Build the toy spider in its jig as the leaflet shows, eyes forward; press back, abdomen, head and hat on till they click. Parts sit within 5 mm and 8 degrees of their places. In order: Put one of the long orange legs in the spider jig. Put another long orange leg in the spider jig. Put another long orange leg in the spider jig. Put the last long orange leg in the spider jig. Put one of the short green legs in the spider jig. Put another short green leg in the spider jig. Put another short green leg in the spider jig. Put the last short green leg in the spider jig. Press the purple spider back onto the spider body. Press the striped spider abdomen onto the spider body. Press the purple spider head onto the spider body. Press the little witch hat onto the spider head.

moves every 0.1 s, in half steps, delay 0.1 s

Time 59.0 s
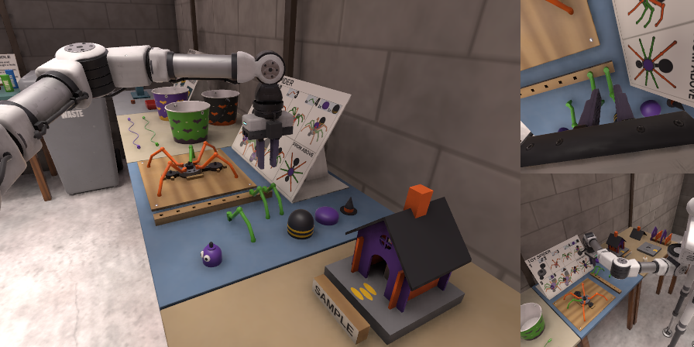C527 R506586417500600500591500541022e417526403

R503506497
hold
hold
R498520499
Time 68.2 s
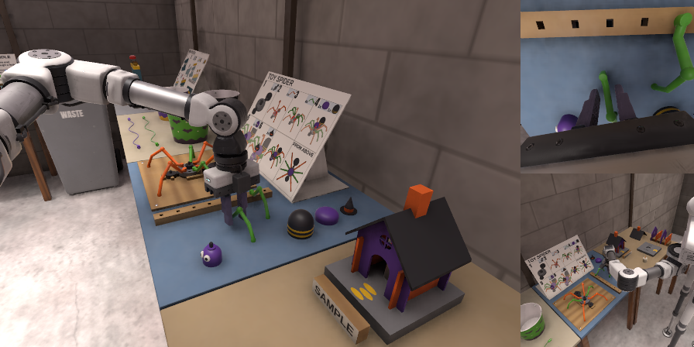C527 R487605388504600493579501561026e397529403

hold
hold
hold
hold
R500482500
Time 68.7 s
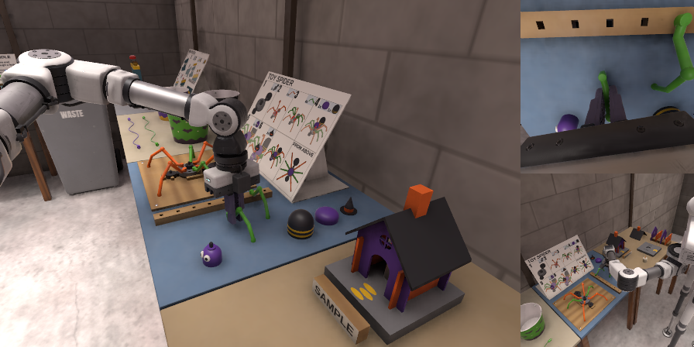C527 R487605388504600493579501561009e397529403

R498462504
R487442518502502501500
R471432540502506501500
R449448569502514501500e444490484
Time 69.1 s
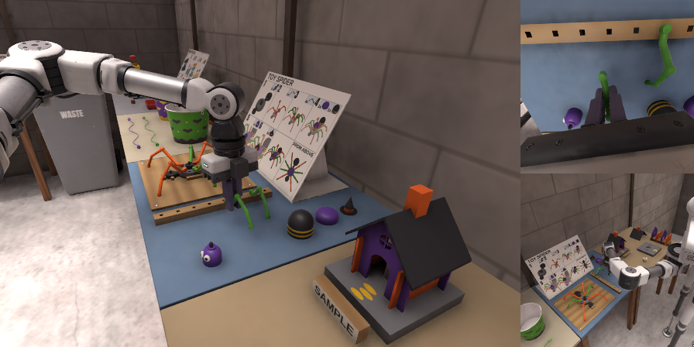C527 R485595391503600494580501560009e395525402

R429470595502524501500e433508483
R421486607504530502500e436512482
R420490609505534502500e448510483
R421492607505534502500e456512485
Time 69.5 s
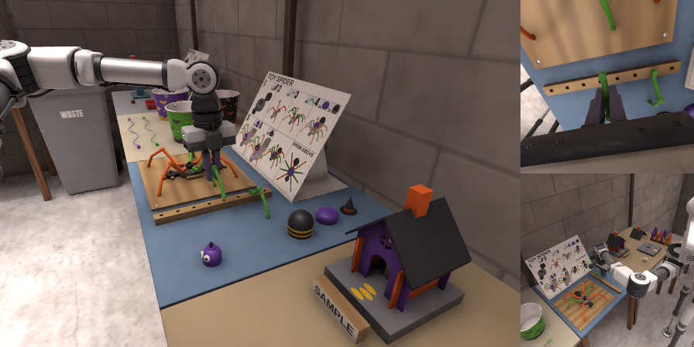C527 R470589411502600495590500544009e382525398

R421494607505532502500e462514487
R426508601505526502500
R437526588504520502500
R463544553
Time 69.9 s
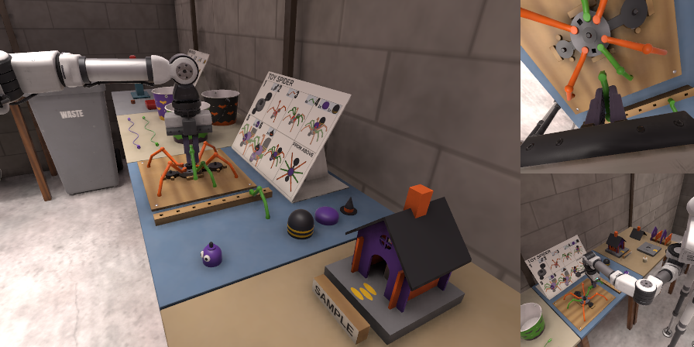C527 R454589433500600498597500524009e373528395

R487548520
R499532502
hold
R501502498
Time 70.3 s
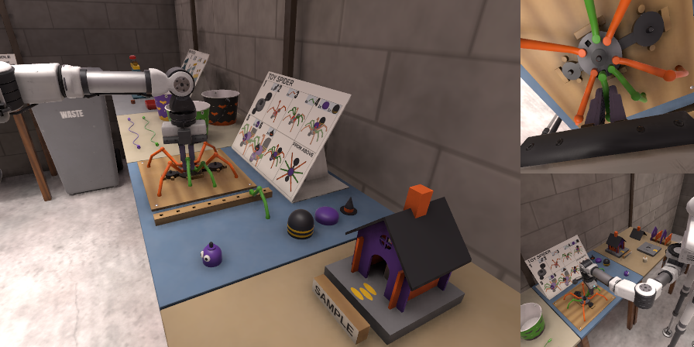C527 R451597438500600499598500521009e372533396

hold
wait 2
R500502500499502502500
R500504500
R500508500
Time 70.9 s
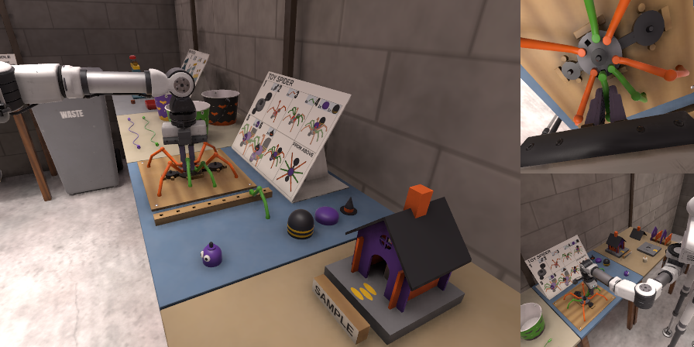C527 R451597438500600498598501521009e372533396

R501512498
R501514498
R500514500
R502512501
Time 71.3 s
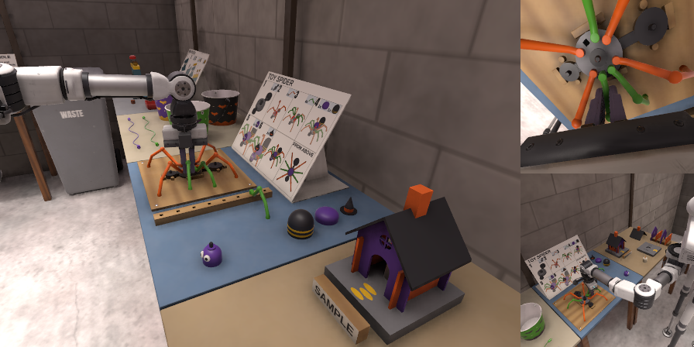C527 R451600437499600498598501520009e372534396

R502510501
hold
hold
hold
